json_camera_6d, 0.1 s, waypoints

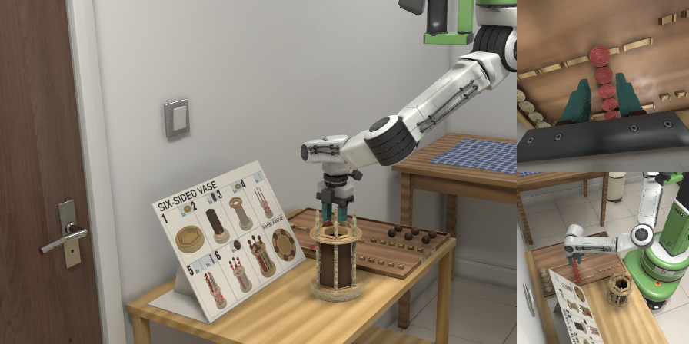R 216 150 2008, 0 96 29, 77 19 -61, 38. Base. Camera 774, -3 -96 -28
{"arm": {"position": [0.216, 0.150, 2.008], "rotation": [0.644, -0.223, 0.732, 0.765, 0.191, -0.615], "gripper": 0.038}, "base": [0.000, 0.000, 0.000]}

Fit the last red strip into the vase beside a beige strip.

{"arm": {"position": [0.217, 0.159, 2.010], "rotation": [0.643, -0.229, 0.731, 0.764, 0.260, -0.590], "gripper": 0.038}, "base": [0.000, 0.000, 0.000]}
